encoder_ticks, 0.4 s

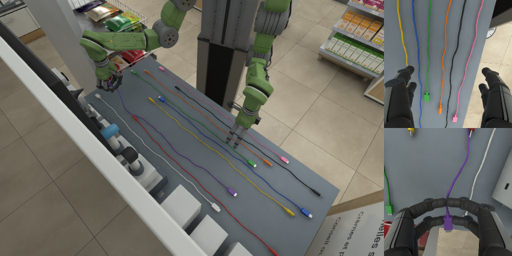R joints 37 -16 35 90 127 138 99, 359 -404 66, 1 -1 -100, 99 -15 1, 0, tips 18 -9 130, 18 5 130, -18 14 129, -18 -14 129. L joints 9 -5 -8 128 114 155 90, 351 238 69, 0 0 -100, -96 26 0, 126, tips 18 74 147, 18 -74 147, -18 -74 147, -18 74 147. Torso joints 836. Base. Camera 843 216 821, -48 -20 -85, -39 92 1
2464,1867,2446,3071,3495,3623,3177,0,18,-9,130,18,5,130,-18,14,129,-18,-14,129,2146,1986,1962,3508,3349,3807,3076,126,18,74,147,18,-74,147,-18,-74,147,-18,74,147,836,0,0,2048

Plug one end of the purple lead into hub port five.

2328,1848,2476,3064,3492,3638,3104,0,18,9,115,18,-23,105,-18,-14,109,-18,13,109,2147,1987,1961,3510,3347,3811,3073,126,18,74,147,18,-74,147,-18,-74,147,-18,74,147,835,0,0,2048
